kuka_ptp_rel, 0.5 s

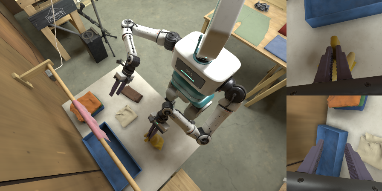R joints 92 67 -87 131 52 -73 -22, 522 -250 290, 71 2 -70, -70 -3 -71, 50. L joints 43 13 -49 115 13 -115 50, 506 93 185, 56 10 -83, 2 -99 -10, 9. Torso joints 402. Base. Camera 611 214 1152, -24 -35 -91, -78 62 -4

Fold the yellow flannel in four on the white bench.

R: PTP_REL {A1 0.06, A2 0.04, A3 0.04, A4 0.01, A5 0.09, A6 -0.02, A7 -0.05}
L: PTP_REL {A1 23.43, A2 8.25, A3 -9.02, A4 0.49, A5 33.68, A6 -0.42, A7 19.66}
L: GRIP(4.6)
